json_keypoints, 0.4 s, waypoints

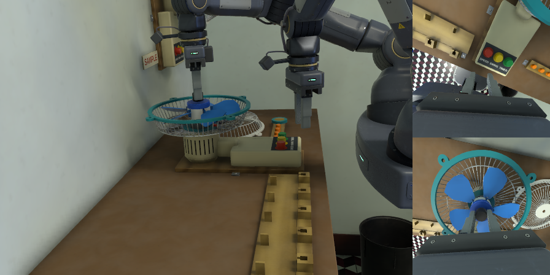R 567 18 186, 0 0 -100, 26 -97 0, 27. L 311 49 121, 0 0 -100, 34 -94 0, 28. Base. Camera 311 1009 407, 23 -92 -31, -97 -21 -8
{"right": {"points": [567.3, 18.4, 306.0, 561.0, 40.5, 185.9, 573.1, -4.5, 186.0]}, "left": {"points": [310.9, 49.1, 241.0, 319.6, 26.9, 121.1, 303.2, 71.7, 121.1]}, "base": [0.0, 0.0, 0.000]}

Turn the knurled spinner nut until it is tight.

{"right": {"points": [566.2, 18.8, 305.9, 566.9, 38.0, 185.9, 566.0, -0.7, 185.9]}, "left": {"points": [310.8, 48.7, 241.1, 319.5, 26.5, 121.1, 303.1, 71.3, 121.1]}, "base": [0.0, 0.7, 0.000]}
